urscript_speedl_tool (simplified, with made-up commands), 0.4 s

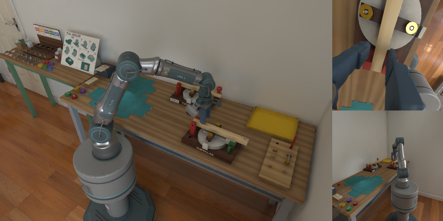R 184 843 970, 1 100 0, -56 1 -83, 36. Base. Camera 987, -1 62 78, 100 2 0

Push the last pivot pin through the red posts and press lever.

speedl(in_tool([0.000, 0.001, -0.031, 0.00, 0.00, 0.00]), a=5)
rq_move(152)
set_base([0.000, 0.000, 0.000])
